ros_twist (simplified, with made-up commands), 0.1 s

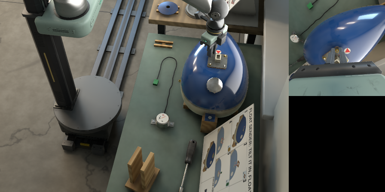R 693 -189 225, 0 0 -100, 53 85 0, 13. Camera 680 -1315 1399, -14 59 -80, 98 19 -4

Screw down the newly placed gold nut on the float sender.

twist: {linear: {x: -0.002, y: -0.002, z: 0.003}, angular: {x: -0.01, y: 0.00, z: 0.36}}
gripper: {position: 0.008}
